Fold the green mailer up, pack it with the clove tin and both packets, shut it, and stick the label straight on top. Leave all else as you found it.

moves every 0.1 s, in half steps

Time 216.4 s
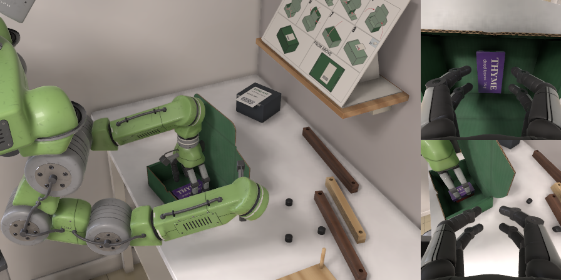C536 R517747519497567574600498506030t518476647i518523646m482523647r482477646e444722470 L484767558500600500445500583071t518543647i518457647m482457647r482543647e408721554

L494424506t500497500i500503500m500503500r500497500
L479424529500490500500t500496500i500505500m500505500r500495500
Re502498499 L461440559500478500500t500498500i500502500m500502500r500498500e481476519
L445462584501470502500t500497500i500504500m500504500r500496500e469492528
Re500496500 L439480594499468503500t500501500i500499500m500499500r500501500e468506529
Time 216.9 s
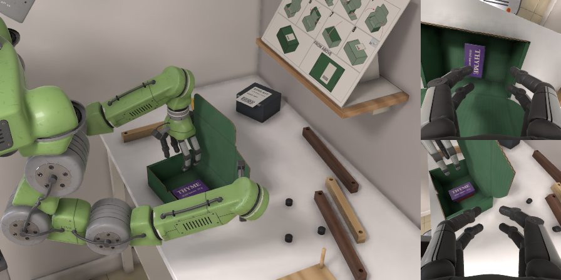C536 R517747519497567574600498506030t518476647i518523646m482523647r482477646e444722470 L476752571500600500432500574063t518540647i518461647m482461647r482540647e404713557

L439492598498466501500t500501500e465508528
Re500498500 L440500600500464500500t500501500r500501500e469510528
L442500601501462502500
L442500601501464502500
L443500602501464502500
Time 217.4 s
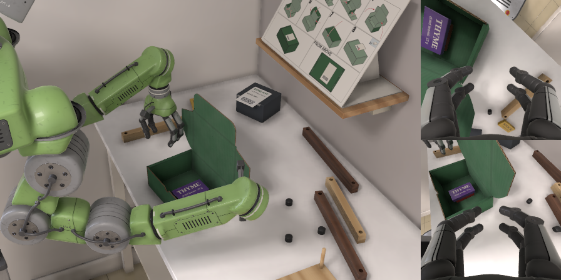C536 R517747519497567574600498506030t518476647i518523646m482523647r482477646e443721470 L461751597500600499412501548066t518541647i518459647m482459647r482540647e396714564

L443500602501464502500
L444500600503464501500
L443500598503466501500
L442498599502466499500
L439498598500464500500
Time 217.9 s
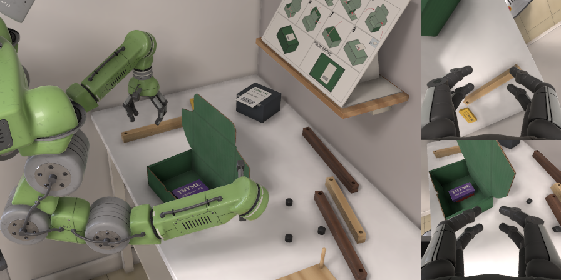C536 R517747519497567574600498506030t518476647i518523646m482523647r482477646e443721470 L447751623501600499402501518066t518541647i518459647m482459647r482540647e393713573

L438500596501464502500
L441500597503464501500
L444498600503464501500
L453500600502466499500
L478508600502468499500
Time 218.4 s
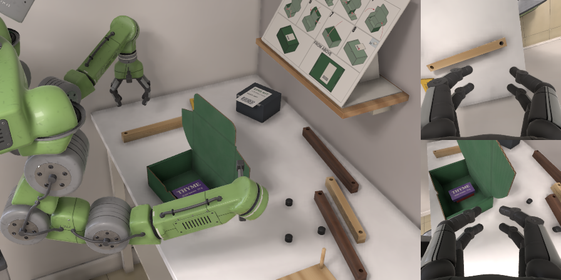C536 R517747519497567574600498506030t518476647i518523646m482523647r482477646e443721470 L433752649500600499401500486066t518541647i518459647m482459647r482540647e392711586

L511518598503472501500
L546528587503478501500
L570538576503482501500
L581542568504484498500
L577540561504486498500
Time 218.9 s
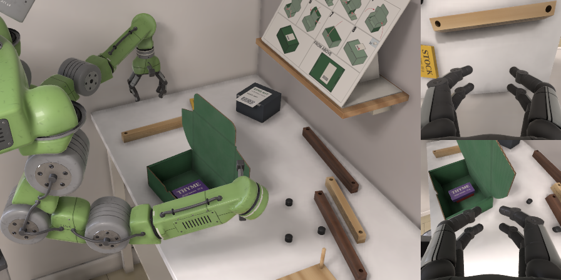C536 R517747520497567574600498506030t518476647i518523646m482523647r482477646e443721470 L447761671499600498405499468066t518541647i518459647m482459647r482540647e404707606

L551524536
hold
L504498498
L500496496504500498500
B501500499
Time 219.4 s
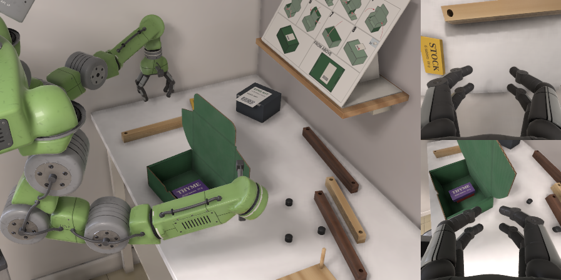C536 R516747519497567574600498506030t518476647i518523646m482523647r482477646e443721470 L451763674500600500406500466066t518541647i518459647m482459647r482540647e408704610

B507504493
L502500499 B519510481
B532516469
B540520462
B540520462
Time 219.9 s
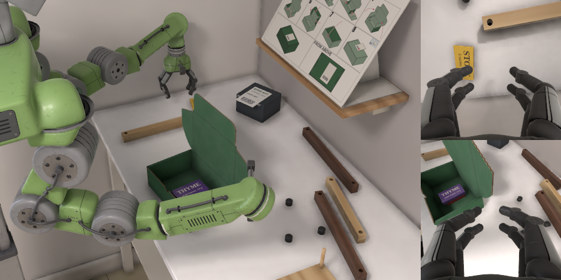C536 R526747520504567574600498497030t518476647i518523646m482523647r482477646e448721476 L475763680500600500403500474066t518541647i518459647m482459647r482540647e423704619

B533517468
B521510480
hold
hold
hold
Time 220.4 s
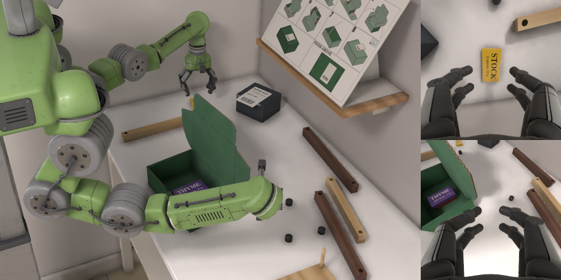C536 R531747520507567573600498492030t518476647i518523646m482523647r482477646e451721481 L488763682500600500402500479066t518541647i518459647m482459647r482540647e436705624

hold
hold
hold
hold
hold
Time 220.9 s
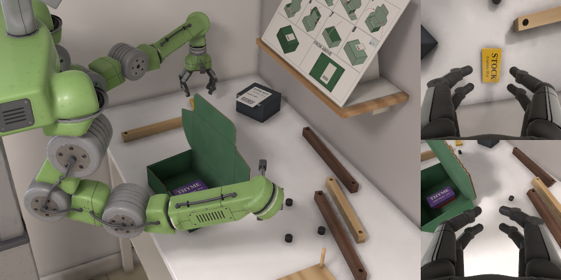C536 R531747520507568573600499492030t518476647i518523646m482523647r482477646e451721481 L488764682500600500402500479066t518541647i518459647m482459647r482540647e436704625

hold
hold
L499504498
L500514500
L500512500
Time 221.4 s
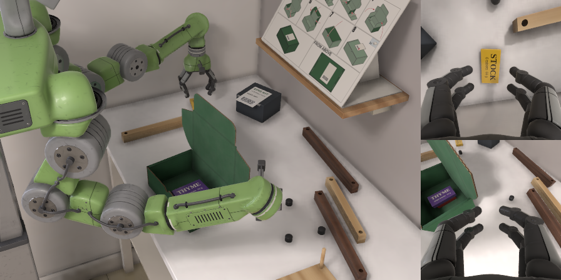C536 R531747520507567574600498492030t518476647i518523646m482523647r482477646e451721480 L488765682500600500402500479066t518541647i518459647m482459647r482540647e436705625

hold
hold
hold
hold
hold
hold
